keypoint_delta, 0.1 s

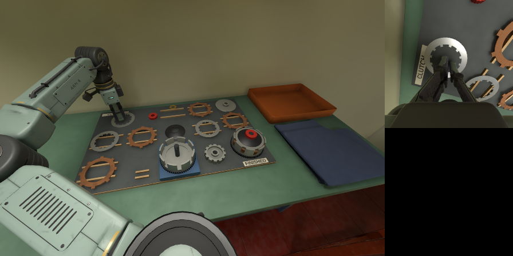R -319 422 485, 0 100 0, 52 0 -85, 4. Base. Camera 1313, 0 71 70, 100 0 0

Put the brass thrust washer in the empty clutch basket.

R501504500498500504502500496 B500500500
